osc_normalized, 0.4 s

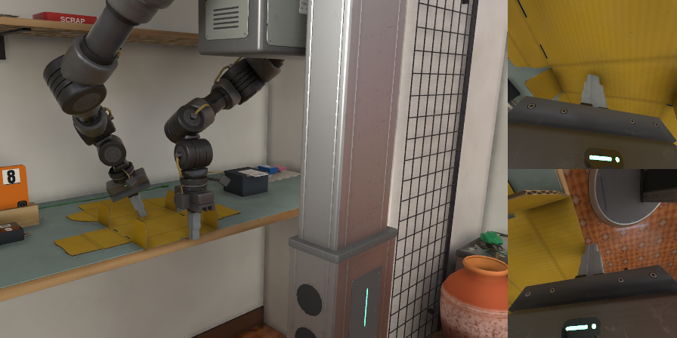R 277 81 12, 0 0 -100, -100 3 0, 0. L 513 93 16, -1 -40 -91, 45 82 -36, 0. Base. Camera -597 725 415, 70 -68 -21, -69 -72 2

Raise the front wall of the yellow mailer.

[0.014, -0.006, 0.087, 0.001, -0.048, 0.002, 1.00, 0.000, 0.000, 0.000, 0.000, 0.000, 0.000, 1.00, 0.000, 0.000, 0.000]
